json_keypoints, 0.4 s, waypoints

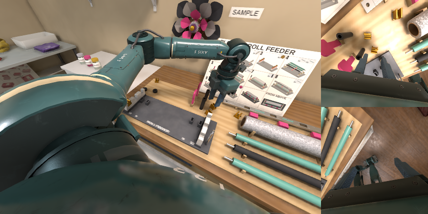R 329 -328 1042, 0 0 -100, -34 -94 0, 110. L 510 201 954, 0 0 -100, -45 -89 0, 38. Base. Head 50 45. Camera 82 62 1296, 45 54 -71, 77 -64 0
{"right": {"points": [329.7, -328.1, 1162.3, 351.1, -266.7, 1042.3, 307.2, -389.1, 1042.2]}, "left": {"points": [509.4, 201.5, 1074.2, 496.5, 175.0, 954.3, 522.7, 227.1, 954.2]}, "base": [0.0, 0.0, 0.000], "head": [0.873, 0.787]}

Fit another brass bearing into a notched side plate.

{"right": {"points": [329.9, -328.2, 1162.4, 351.3, -266.7, 1042.4, 307.4, -389.1, 1042.4]}, "left": {"points": [507.9, 202.0, 1003.6, 496.2, 176.0, 883.5, 521.5, 228.6, 883.8]}, "head": [0.870, 0.785]}
